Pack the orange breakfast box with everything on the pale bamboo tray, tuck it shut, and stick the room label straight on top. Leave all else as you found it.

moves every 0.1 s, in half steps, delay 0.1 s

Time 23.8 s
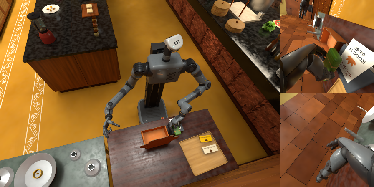C558 R450784338572486432430493429096t517487622i529606623m506607625r487540567e481803464 L585822357516582445596499527051t517487624i527420625m506420624r487458557e662786451

R502500500 L399500471500504500500e422532444
L399500471
L401502470
L401502470500500502500
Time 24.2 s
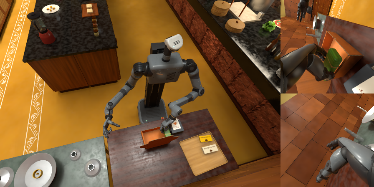C558 R450785338571486432430493429096t517487622i529606623m506607625r487540567e481803464 L563822350515582445597499524051t517487624i527420625m506420624r487458557e645793438

L401502472
L401502472
L412502475e438482450
L436500480e461476457
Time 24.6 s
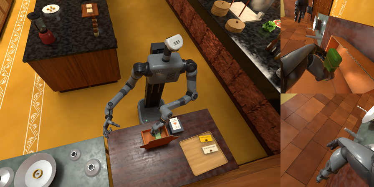C558 R450785337571486432430493429096t517487622i529606623m506607625r487540567e481803464 L541823344515582445597499524051t517487623i527420625m506420624r487458557e627794427

L465500488e477486475
L488500497
hold
L502498500
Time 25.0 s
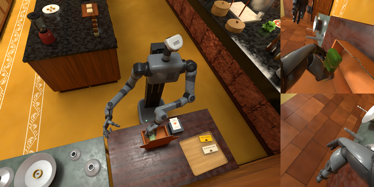C558 R450785337572486432430493429096t517487622i529606623m506607625r487540567e481803464 L532823341515582445597499524051t517487623i527420625m506420624r487458557e621791421

hold
L500512498
L500532496500498500500
L501554494500496500500
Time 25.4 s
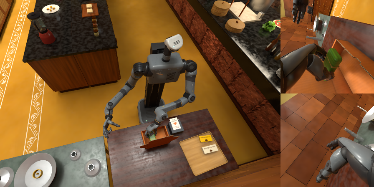C558 R450785337572486432430493429096t517487622i529606623m506607625r487540567e481803464 L532824340514582444597499524051t517487623i527420625m506420624r487458557e621791421

L500568496
L500570498
R500500502 L500560498
L500548500
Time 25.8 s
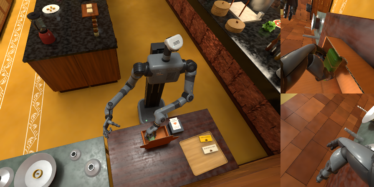C558 R450785337572486432430493429096t517487622i529606623m506607625r487540567e481803464 L532838339515582445597499526051t517487623i527420625m506420624r487458557e618793424

R500498502 L500534502
L502522502
hold
L502500500
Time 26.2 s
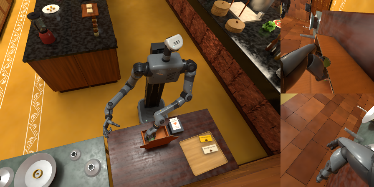C558 R450784338572486432430493429096t517487622i529606623m506607625r487540567e481803464 L532846339515582445597499526051t517487623i527420625m506420624r487458557e616794426

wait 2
Lt500490499i500505499m500505499
L500498500t501500500i500501500m500501500
R502500500 L500496500t500501500i500499500m500499500
Lt500501500i500498500m500498500
L500496500t500501500i500498500m500498500
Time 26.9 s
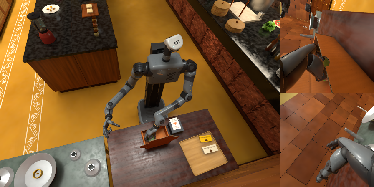C558 R450784338572486432430493429096t517487622i529606623m506607625r487540567e481803464 L532846339515582445597499526055t517490624i527418625m506419624r487458557e616794426

Lt500502500i500497500m500497500
R500500500 Lt500506500i501494500m500494500r500501504
Li500495500m500495500r500502506
Lt500503500r500502506
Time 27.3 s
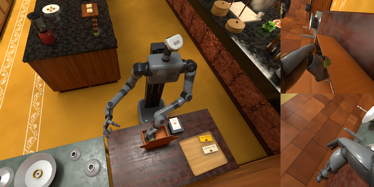C558 R451785338572486432430493429096t517487622i529606623m506607625r487540567e481803464 L532845339515582445597500526061t517492624i527415625m506415624r487458558e616794426

L500490502t500503500i500497500m500497500r500501506
L500462504t500504500i500495500m500495500r500500504
L499430508m500495500
L501406512
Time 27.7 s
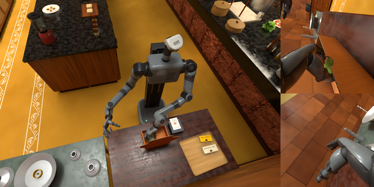C558 R450785338572486432430493429096t517487622i529606623m506607625r487540567e481803464 L532842340515582444597500526071t517497624i528409625m506410625r487460565e617794425

L514402518500496500500r500500501e532484484
L548426522500484500500e546494502
L577458526500474500500
L597482530502470498500
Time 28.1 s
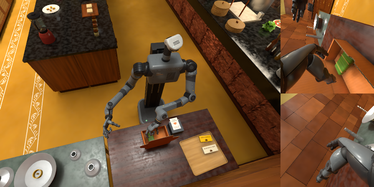C558 R450785338572486432430493429096t517487622i529606623m506607625r487540567e481803464 L538823344519582445595500533076t517499624i528407625m506407624r487460567e628793426

L605496531500468498500
L607502529500466500500
L609502530500464500500
L607502527500466498500
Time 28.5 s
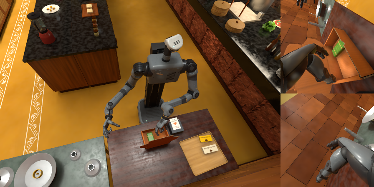C558 R451785338572486432430493429096t517487622i529606623m506607625r487540567e481803464 L558821350529582451586500551076t517499624i528407625m506407624r487460567e636796435

L607502529500466498500
L607502529500466498500
L610502526500464498500
L611504518500464498500e534494551
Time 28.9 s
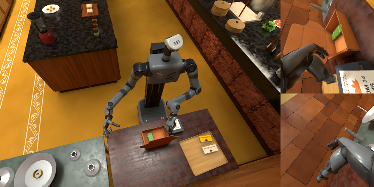C558 R451785338572486432430493429096t517487622i529606623m506607625r487540567e481803464 L581821356540582459571500571076t517499624i528407625m506407624r487460567e645797449

L610506505500464498500e532490538
L609508485500464498500
L603510462500462500500
L596510443500464500500
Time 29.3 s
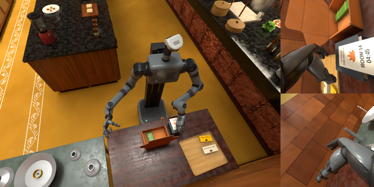C558 R451784338572486432430493429096t517487622i529606623m506607625r487540567e481803464 L605822358550582471550500587076t517499624i528407625m506407624r487460567e651796457

L589510432500466500500
L585512428500466498500
L586512426500466498500
L585512428498468500500
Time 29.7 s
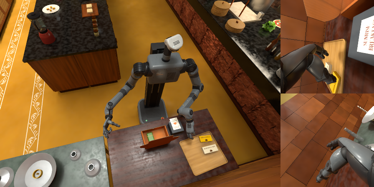C558 R450785338572486432430493429096t517487622i529606623m506607625r487540567e481803464 L625824344556582486526499597076t517499624i528407625m506407624r487460567e650795450

L585512428498468500500
L585512428498468500500
L585510428498468500500
L581512429500470500500
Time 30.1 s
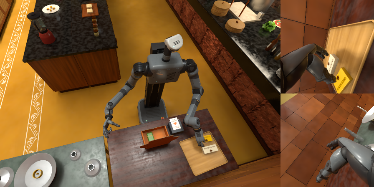C558 R451785338572486432430493429096t517487622i529606623m506607625r487540567e481803464 L647828327558582502498500600076t517499624i528407625m506407624r487460567e645791433

L572510436500474500500
L554506454498480500500
L532504472498488500500
L514500488
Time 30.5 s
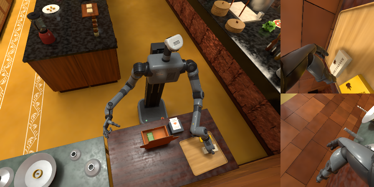C558 R451785337572486432430493429096t517487622i529606623m506607625r487540567e481803464 L660830316556582512479499598076t517499624i528407625m506407624r487460567e641785421

hold
hold
hold
L508526497
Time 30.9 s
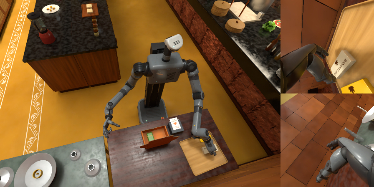C558 R450785338572486432430493429096t517487622i529606623m506607625r487540567e481803464 L661829315556582513479500598076t517499624i528407625m506407624r487460567e641784421

L517548494
L517556496
L514550498
L512546501
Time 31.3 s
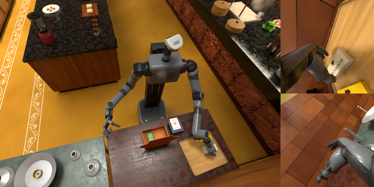C558 R451785337572486432430493429096t517487622i529606623m506607625r487540567e481803464 L664839314556582513479499598076t517499624i528407625m506407624r487460567e638784419

L508538501
L504524500
hold
hold
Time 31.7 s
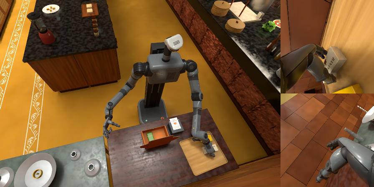C558 R451785338572486432430493429096t517487622i529606623m506607625r487540567e481803464 L666846314556582513479500598076t517499624i528407625m506407624r487460567e637784419

hold
Lt500497500i500503500m500503500
Lt500491500i499509500m500509500
Lt500488500i499512500m500512500
Lt500488500i499512500m500512500
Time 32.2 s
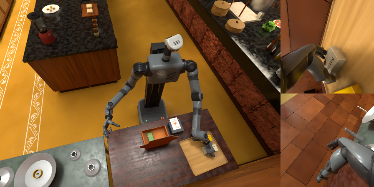C558 R450785338572486432430493429096t517487622i529606623m506607625r487540567e481803464 L666846314556582512479500598070t517496624i527410625m506410624r487460567e637784419

Lt500502500i499512500m500512500
Lt500501500i500501500m500499500
Lt501491500i500501500m500501500r500500499
Lt501479499i500501500m500501499r500500497
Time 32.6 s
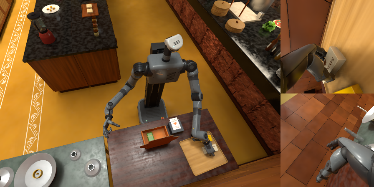C558 R450785338572486432430493429096t517487622i529606623m506607625r487540567e481803464 L666846314556582512479500598056t517493624i526421625m506420625r487460567e637784419

Lt501477497i500507499m500508498
Lt501481498i499509499m500509498r500500497
L500494500t501481497i499513498m500513497r500500497
L500470502500500498500r500500497
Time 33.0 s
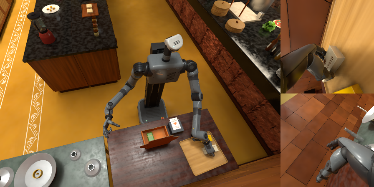C558 R451785338572486432430493429096t517487622i529606623m506607625r487540567e481803464 L666846314556582512479500598052t517487624i527418625m506418625r487460563e637784419

L496442503498502498500i499512499r500500497e528500516
L482426512498506498500t501480497i499510499m500511498r500500497
L469428526500512500500
L455446539502522500500t502479497m500510498r500499497
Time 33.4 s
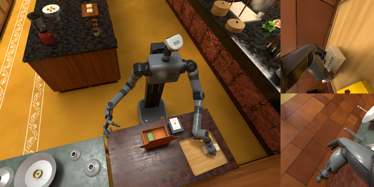C558 R451785337572486432430493429096t517487622i529606623m506607625r487540567e481803464 L663834316558581510482501598052t517488624i527420625m506420624r487460560e643786425

L442468547502532498500
L433484554502536498500
L430490558502536500500r500499499
L426492559502538500500
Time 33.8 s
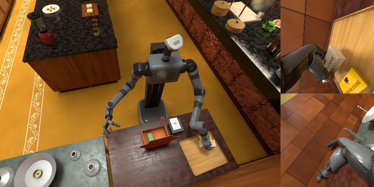C558 R451785338572486432430493429096t517487622i529606623m506607625r487540567e481803464 L652827324559581498502500600052t517488624i527420625m506420624r487459557e648790435

L426492557502538500500e529506558
L428492558502536500500e528500552
L428492558502536500500
L426492557502538500500
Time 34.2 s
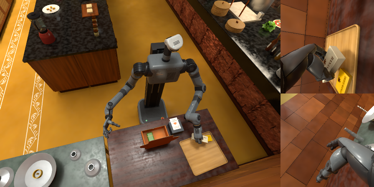C558 R451784338572486432430493429096t517487622i529606623m506607625r487540567e481803464 L635825338556581481533499594052t517488624i527420625m506420624r487458557e655792451

L426492557502538500500
L428492558500536500500
L426492557502538500500
L425492551502538500500
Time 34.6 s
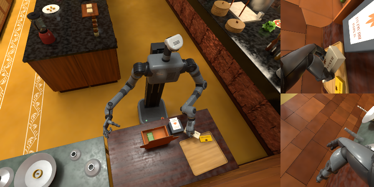C558 R450785338572486432430493429096t517487622i529606623m506607625r487540567e481803464 L621823348550581468555499584052t517488624i527420625m506420624r487458557e658791458

L424494543502538502500
L424496531502538502500
L421496519502536500500
L419496502500536500500
